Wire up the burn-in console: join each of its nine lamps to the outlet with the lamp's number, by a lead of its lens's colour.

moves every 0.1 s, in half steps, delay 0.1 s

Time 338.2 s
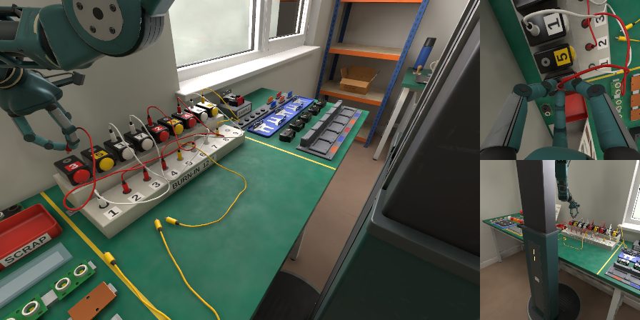C535 R402569360513599510516507402010t500486652i512507653m489506650e464505333

R500520502
Rt500504498i495496497m500500501
R502502500i495497498m499500501
Rt500503498
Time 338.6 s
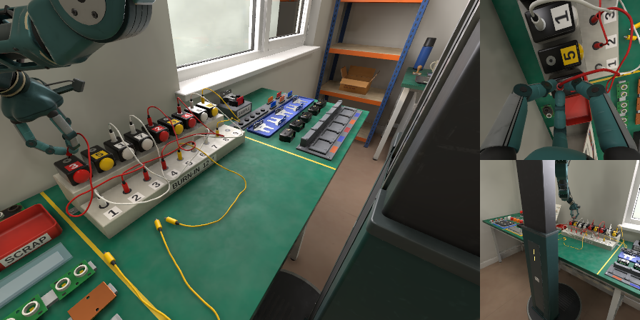C535 R401573361512599510517508402011t500486652i512507653m489506651e460501333

hold
hold
hold
hold
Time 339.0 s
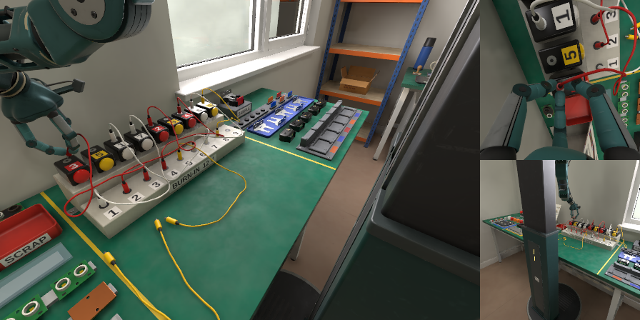C535 R400573361512599510517508402011t500486652i512507653m489507651e460501334

hold
hold
R500500500
hold
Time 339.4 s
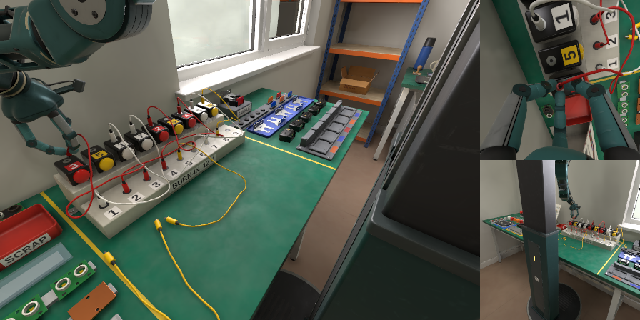C535 R400573361512599510517508402011t500486652i512507653m489507651e460501334

hold
R498504498
R496508497
R494510497t500503499m500499499
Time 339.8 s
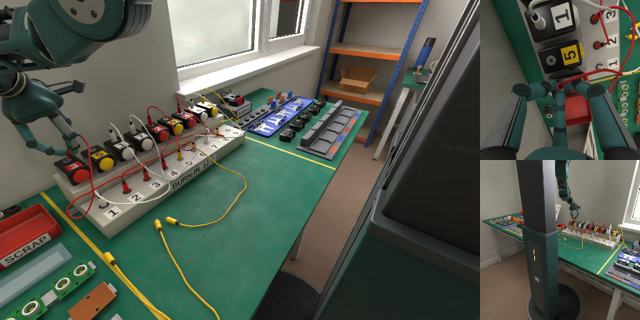C535 R400573361512599510517508402011t500486652i512507653m489507651e460501333

R494508497
R495504495498500502500
R493500495
R493500495497500504500
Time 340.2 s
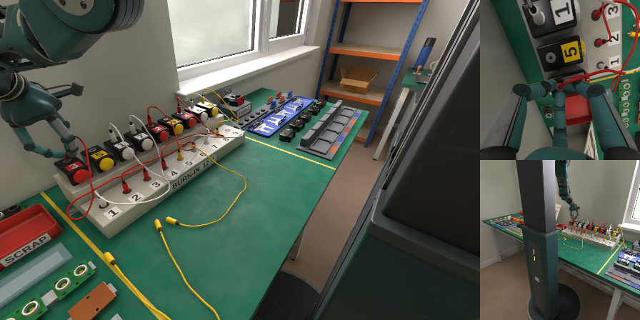C535 R399574360512599509517507402011t500486652i512507653m489506650e458499333

R491498494495500505500t500504499i494496497m501499500
R493500495492500509500
R494500497492500511500t500504498
R498502498490500512500t500505498m501499500
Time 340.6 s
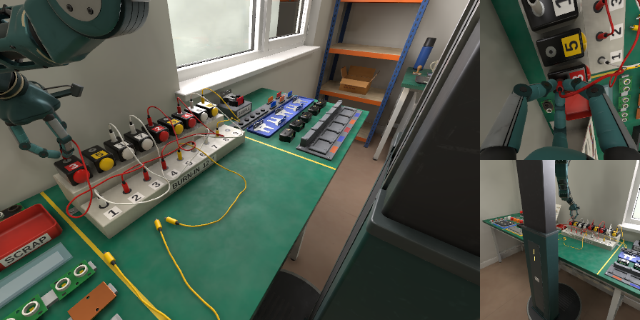C535 R397574359507600506517504401009t500486653i512507653m490506650e459500334

R498500498489500514500
hold
R500502500497500504500
hold
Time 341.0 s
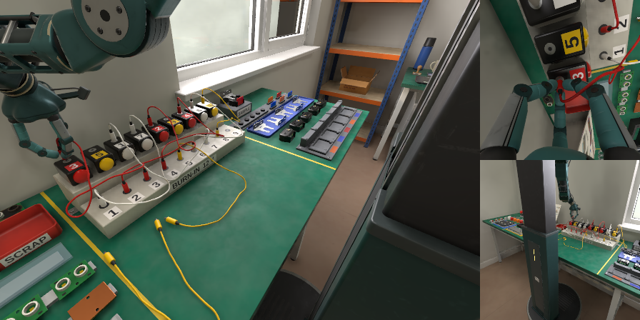C535 R397574358500600500516500401009t500487652i512507653m490506650e465505335

hold
Rt500507497i491495495m504498498
Rt500514493i482490489m512493492
R498502500t500521488i473485481m521488485
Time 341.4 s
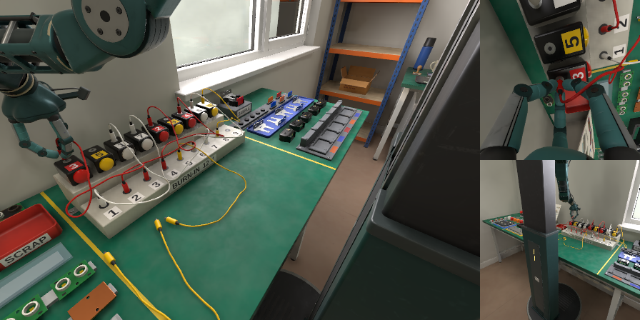C535 R397574358500600500516500401007t500487652i511507652m491505650e465505335

Rt500523486i472484478m522487483
R498504498t500521488i474485481m519489486
R498508498t500522487i472484479m521488484
R498514498
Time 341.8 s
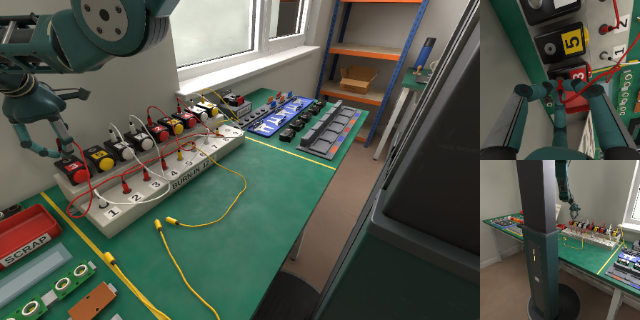C535 R397574358500600500516500401005t500488652i511506652m493504649e465505335

R498518498
R498524498t500522486
R498526498
R500522498
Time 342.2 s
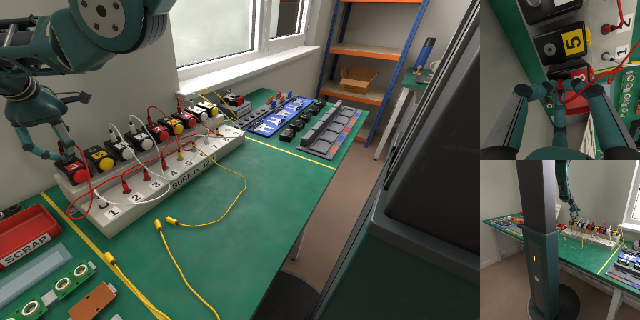C535 R397576358500600500516500401005t500488651i511506652m493504649e463504335

hold
hold
R500508498
R500498498
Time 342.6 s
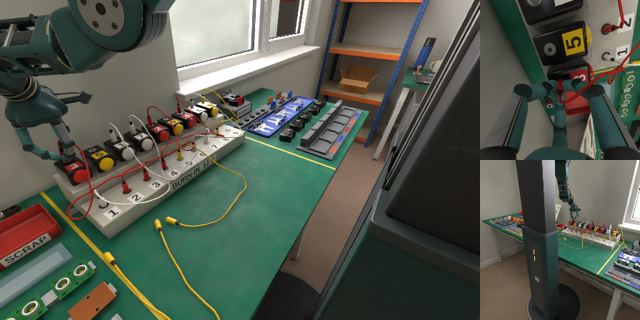C535 R397576358500600500516500401005t500488651i511506652m493504649e464504335

R500496498
hold
hold
hold
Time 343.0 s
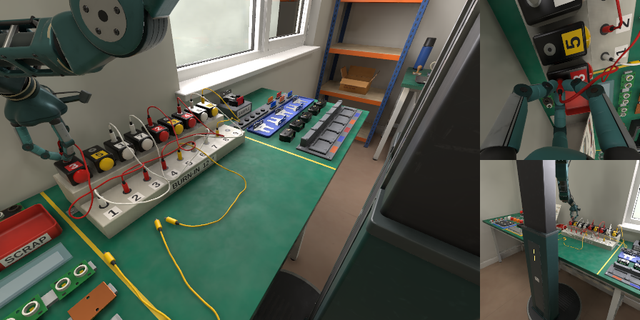C535 R397576358500600500516500401005t500488651i511506652m493504649e464505335

hold
hold
hold
hold
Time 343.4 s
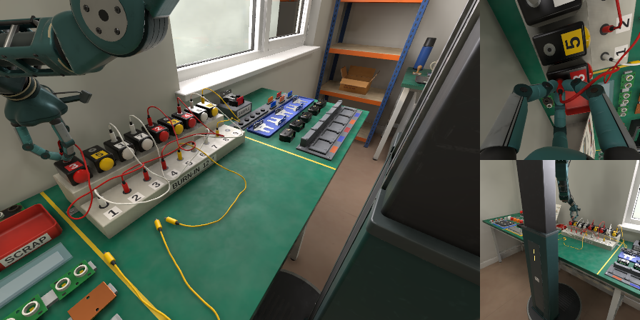C535 R397576358500600500516500401005t500488651i511506652m493504649e465505335

hold
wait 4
R498500500t500522487
Rt500516491i479488485m515492490
R500500500t500501498i496497496m499500499
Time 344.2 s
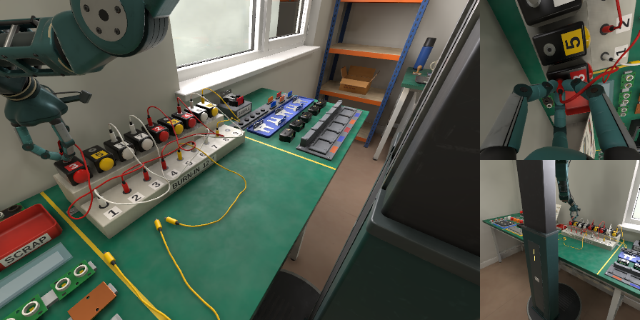C535 R397576358500600500516500401005t500488651i511506652m493504649e464505335

Rt500490501i508504500m489507503
Rt500489501i509505501m487508504
Rt500490501i510506501m488507503
Rt500496500i505503501m495503501
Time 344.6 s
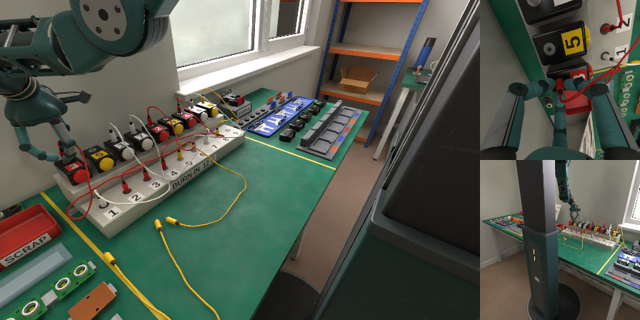C535 R397576358500600500516500401021t500480652i516509652m485509651e464505335

R502494500t500499500i501501500
R502460500t500501500
R504426499t500503500i498499500m502499500
R520418491500508500500t500505500i496498500m504498500
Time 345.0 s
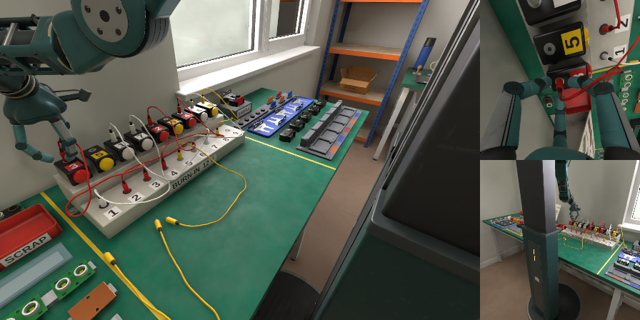C535 R397571358500600500516500401031t500476652i520512652m479512652e466506335

R542436481500516502500t500505500i496498500m504498500
R565466469500526502500t500501500i499499500m501499500
R580488462500532502500t500506497i491495496m509495496
R589502459500536502500t500501500i498499500m502499500
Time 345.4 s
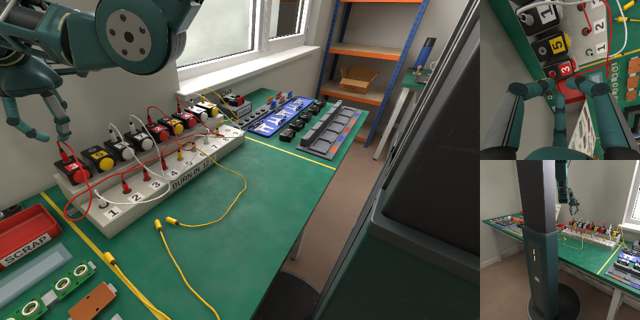C535 R407560354498600500503500400022t500481652i517510652m483510652e475513332

R588508461501534504500t500506498i493496497m507496497
R590520466500526512500t500512495i486492492m514492492
R591530470498520520500t500498501i503501501m498501501
R590536474494520521500i507504504m493504504
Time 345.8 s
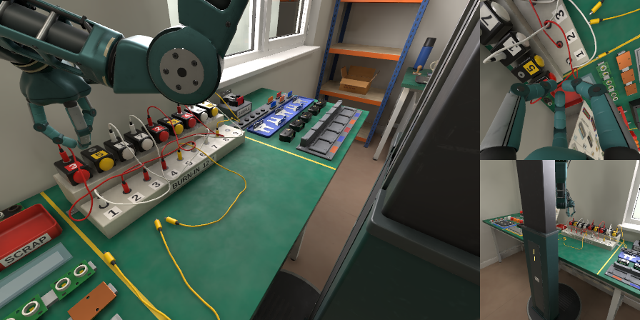C535 R424562346491600501482500402000t500490649i507504648m493504648e494523329

R590538476490522521500
R588540477487526518500
R583540479487528516500
R566536484488526510500
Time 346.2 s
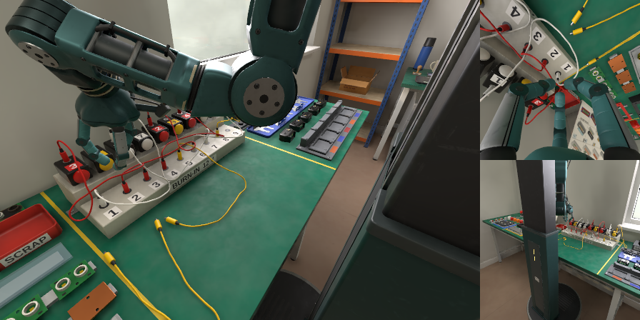C535 R440569342478597498469491405018t500482652i515508652m485508652e512527329

R549530489489522504500
R538526491491520502500
R536528492492520501500
R532534494494520499500
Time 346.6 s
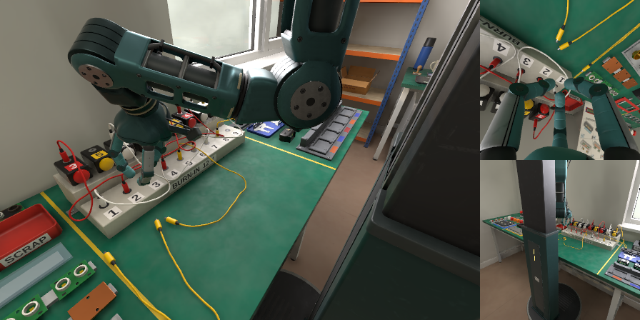C535 R452575339472596495454482413018t500482652i515509652m485509652e525527330

R527538497494522497500
R523540496495522495500
R521544498495522493500
R514562501501522486500
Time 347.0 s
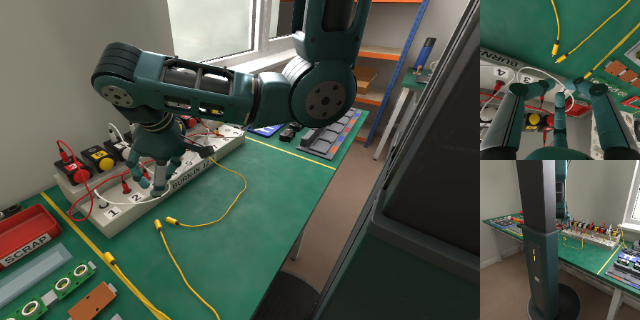C535 R458584338473596496440479423018t500482652i515509652m485509652e529527330

R505576505504520478500
R499554504503512482500
hold
R500502500
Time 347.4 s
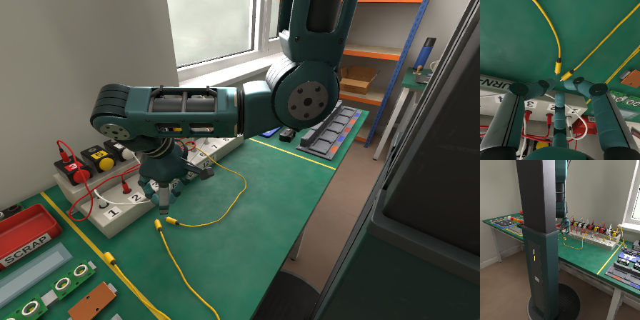C535 R460595339483599500430488430018t500482652i515509652m485509652e522527329

hold
R502502498502500502500
R507518497505508505500
R513538494508516510500
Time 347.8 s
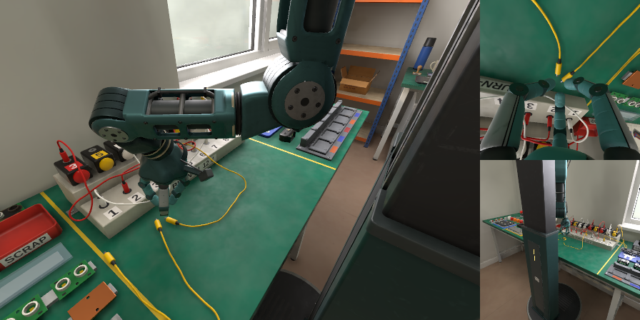C535 R460596338482598501429488430018t500482652i515509652m485509652e523527329

R518548493512520514500
R520546493512518514500
R513534496506512509500
R504522499
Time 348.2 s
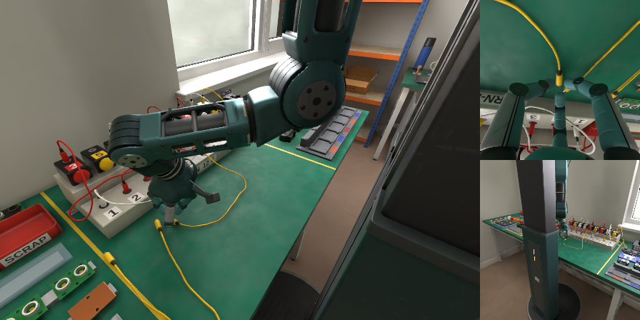C535 R463605338475596511422486439018t500482652i515509652m485509652e526527330

R498514502
R493510503
R491508504
R491506504t500502500i498499500m500500502
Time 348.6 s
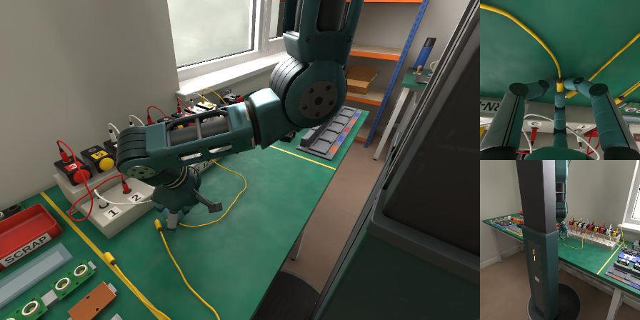C535 R463607338474596511421485440017t500482652i515509652m487508651e525527330

R491506502t500504500i496498500m501500502
R494506501500500500500t500504500m498501501
R496502501503500505500t500505500i496498500
R500502502503500507500t500502499i497498498m503498499
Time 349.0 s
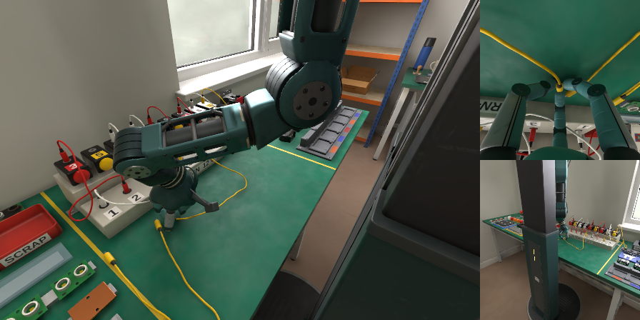C535 R461608338473596512421485440014t500485653i513507653m485508652e524527330

R498500502i496498497m507496497
R498496502t500503498i494497497m507496498
R496492501496498489500m504498499
R493492503492498478500i495497498
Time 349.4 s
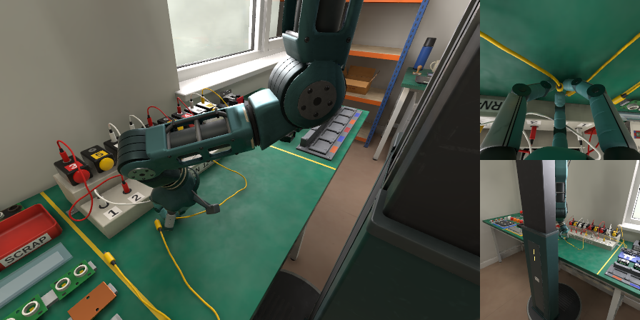C535 R461607339471595512422484440011t500485652i512507652m488507652e524527330

R491490502489500474500
R493490503487500471500
R493492503487500471500i496498498m504498498
R493492503489500472500
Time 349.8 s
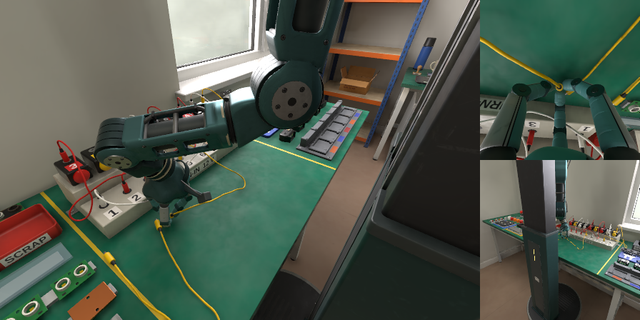C535 R460606339489599504420494440011t500485652i512507652m488507652e513527329

R496494501493500482500
hold
R502500500
hold
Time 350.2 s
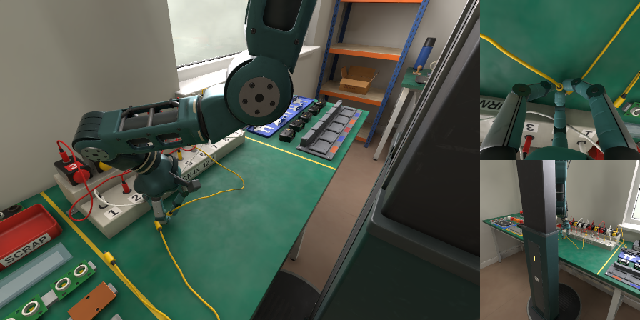C535 R459605339500600500420500440011t500485652i512507652m488507652e508526329

hold
hold
R500478498499490504500
R503458496498480510500
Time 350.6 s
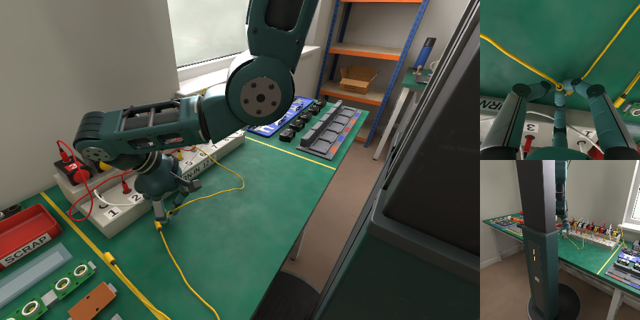C535 R460605339499600500420499440011t500485652i512507652m488507652e510526329

R505446497497474514500
R507444497497474514500
R502444500498474510500
R496448501501472508500
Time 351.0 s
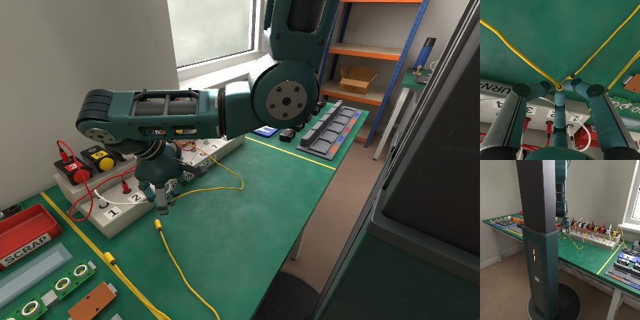C535 R460593338491600497432492427011t500485652i512507652m488507652e520527329

R489450502502472509500i495497498
R487450504503474507500i496498498
R480454511504476503500
R471460515506478499500
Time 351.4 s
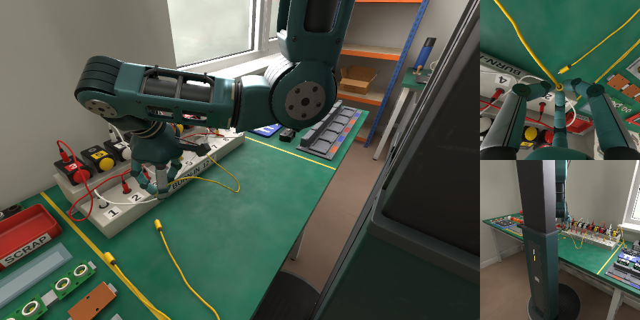C535 R458583339487599496448490415011t500485652i512507652m488507652e522527329

R464464518509480498500
R464464520509480498500
R462466519507480495500
R462466521509482494500
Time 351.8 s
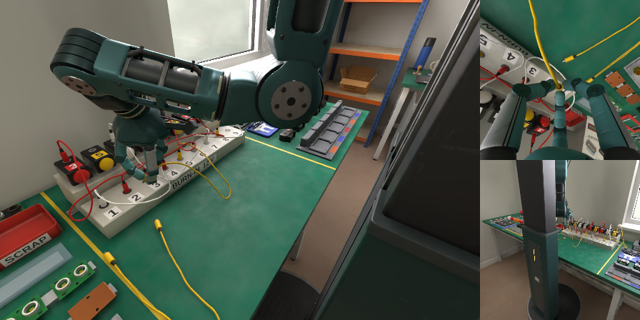C535 R451575343489599499461495408011t500485652i512507652m488507652e515527329

R462466519510484492500
R459466523510484490500
R441470536508486479500
R420474550507488471500
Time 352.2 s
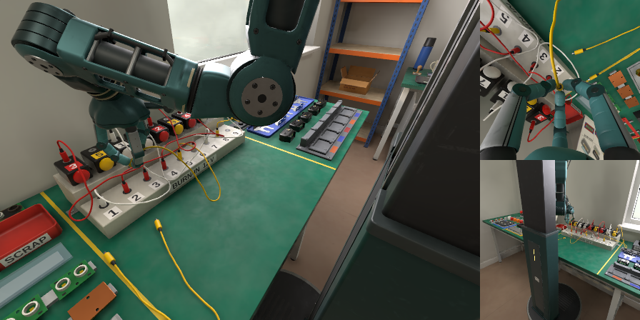C535 R443568348496600505472503404011t500485652i512507652m488507652e502525329

R406476558505486470500
R408480560502482478500i495497497
R411490563501478486500t500504498m504498498
R415502562499474492500t500505498i494497497m505497498
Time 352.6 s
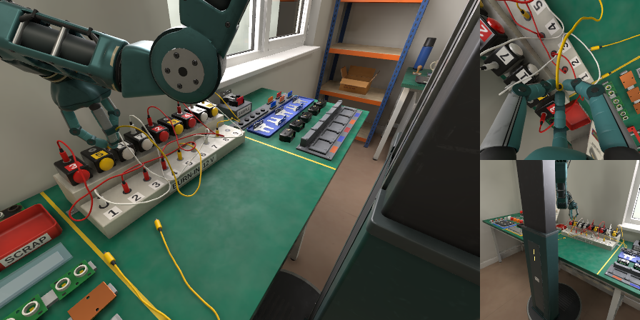C535 R425564360514599508485510402011t500485652i512507652m488507652e478515333

R424524559499478496500
R433542555498484498500
R455546536500490500500
R479534514
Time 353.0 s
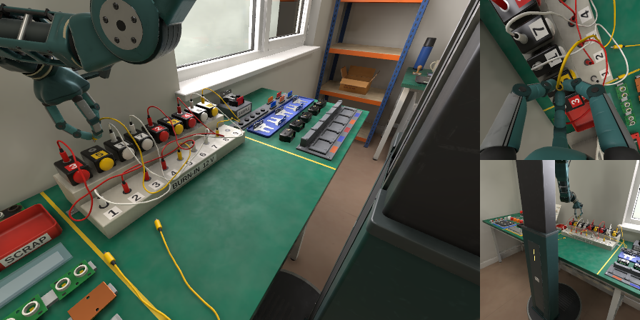C535 R410569372518598509499509400010t500486652i512507652m489506652e463504339

R498520500
R503508496t500504499i495497498m504498498
Rt500503499i496498498m503498498
hold
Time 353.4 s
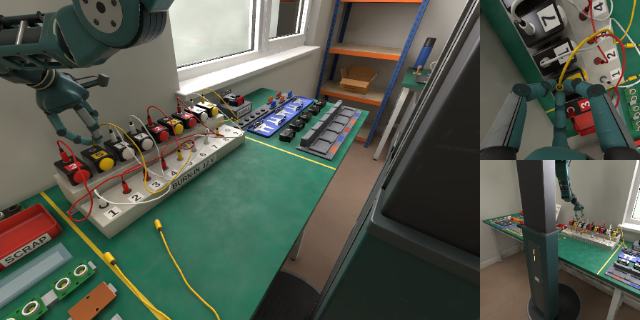C535 R409573372516598510500510400011t500485653i512507652m489506652e463503339

hold
hold
R498506500
R496510497
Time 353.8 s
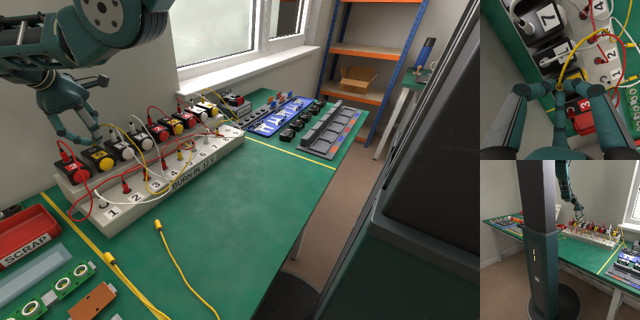C535 R409573372516598510500510400011t500485653i512507652m489507652e463503339

R496510497
R494508499
R494504499
R494502497498500502500
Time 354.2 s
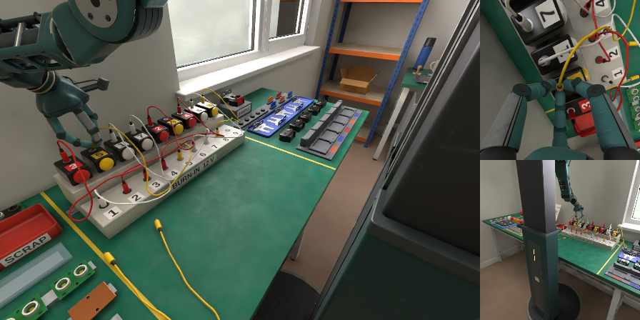C535 R408575372516598510500510400011t500485653i512507652m489506651e461501339

R493500495495500505500
R494500497495500507500t500504498i495497498
R494500497494500511500
R496500499494500513500i496497498m501500500
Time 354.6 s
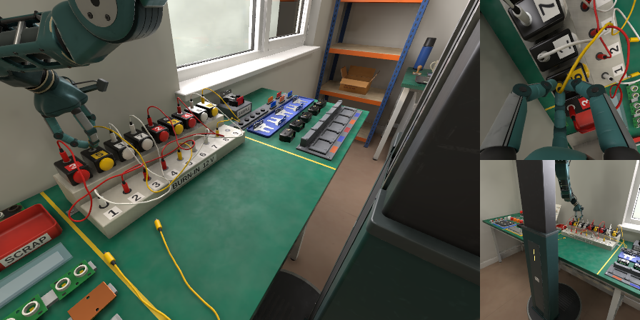C535 R407575371513599507500507400009t500486652i511507652m490506651e463503339

R498500500491500517500
R500498500489500518500t500503499
R502498500494500513500m502500499
hold
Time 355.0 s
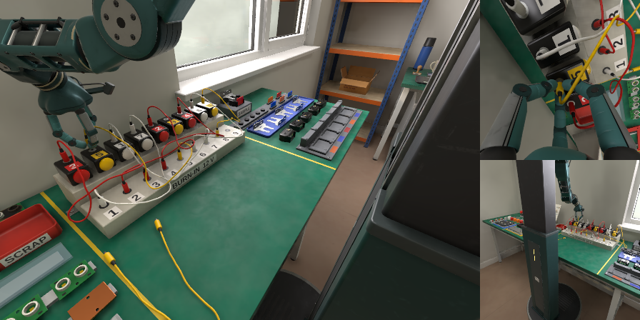C535 R406575371501600500499500400009t500486652i511507652m489506651e470509340

hold
hold
hold
R500496500
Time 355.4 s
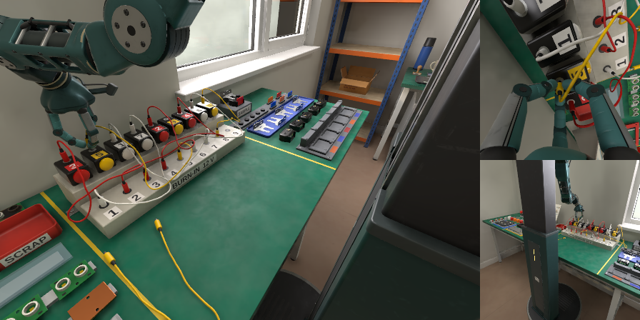C535 R406575371500600500499500400009t500486652i511507652m490506651e470509340

R500492500
R504490503
R508494503
R506502503
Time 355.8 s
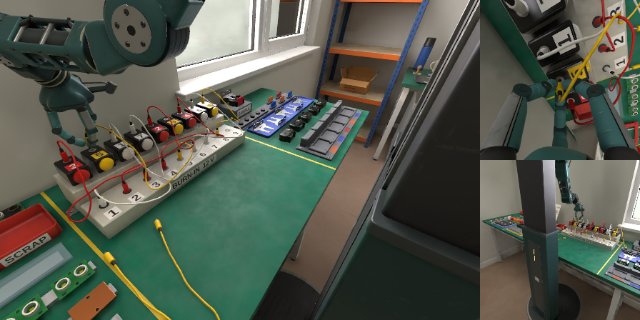C535 R406573371500600500499500400009t500486652i511507652m490506651e471510340

R502508500
R498508500
R498506500
R496504499i496497498m501500500
